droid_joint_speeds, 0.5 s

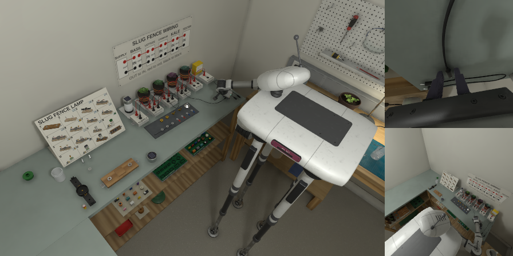R joints 91 103 -104 120 -116 86 -62, 603 -347 869, 6 -54 -84, 99 10 0, 24. Torso joints 617. Base. Camera -95 968 2166, 39 -53 -76, -74 -67 9

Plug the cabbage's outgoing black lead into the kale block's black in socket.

[-0.01, -0.01, -0.02, 0.00, -0.03, 0.00, 0.01, 1.00, 0.000, 0.000, 0.000, 0.000]
